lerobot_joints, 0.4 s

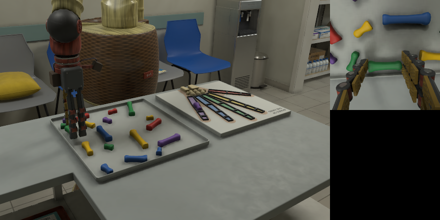R joints 56 40 28 72 0 40 53, 407 -557 859, 0 -1 -100, 95 -32 0, 61. Torso joints 278. Base. Camera 1137 -1062 1289, -57 72 -40, 78 63 2
{"j1.pos": 55.9, "j2.pos": 39.7, "j3.pos": 27.9, "j4.pos": 72.1, "j5.pos": -0.3, "j6.pos": 39.5, "j7.pos": 52.7, "grip.pos": 47, "t1.pos": 278.1, "forward.pos": 0.0, "left.pos": 0.0, "turn_left.pos": 0.0}

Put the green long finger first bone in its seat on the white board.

{"j1.pos": 52.8, "j2.pos": 34.4, "j3.pos": 28.3, "j4.pos": 76.2, "j5.pos": -0.4, "j6.pos": 40.5, "j7.pos": 55.9, "grip.pos": 40, "t1.pos": 278.2, "forward.pos": 0.1, "left.pos": -0.1, "turn_left.pos": 0.0}
